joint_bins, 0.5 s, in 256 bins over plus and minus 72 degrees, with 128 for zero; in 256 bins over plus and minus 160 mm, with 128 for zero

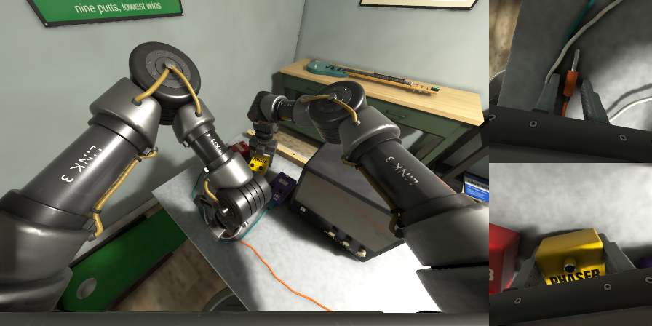R joints 98 -6 -129 51 -62 30 -5, 648 -76 19, 1 -1 -100, -40 -92 0, 74. L joints 108 -15 -122 128 -70 -3 100, 354 83 16, 21 27 -94, 80 -61 0, 32. Torso joints 673. Base. Camera 130 0 550, 69 0 -72, 0 -100 0

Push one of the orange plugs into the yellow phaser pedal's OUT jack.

128 128 128 128 128 128 128 148 128 128 128 128 128 128 128 0 128 128 128 128
